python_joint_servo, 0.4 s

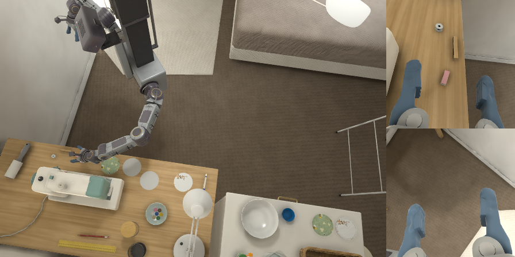R joints 170 -13 -75 113 -80 -47 164, 290 -351 287, 45 18 -87, 29 -96 -5, 72. L joints 109 52 57 72 17 -31 89, 578 268 100, 58 -60 -56, -72 -69 0, 72. Torso joints 394. Base. Camera 229 917 1570, -20 -29 -93, -87 49 3
right.servo_j([2.960, -0.230, -1.310, 1.979, -1.401, -0.819, 2.858])
right.gripper.move(0.072)
left.servo_j([1.902, 0.901, 0.998, 1.262, 0.291, -0.544, 1.560])
left.gripper.move(0.072)
torso.move(0.394)
base.move(0.000, 0.000, 0.000)

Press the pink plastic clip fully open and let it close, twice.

left.servo_j([1.743, 0.829, 1.011, 1.162, 0.177, -0.549, 1.541])
left.gripper.move(0.028)
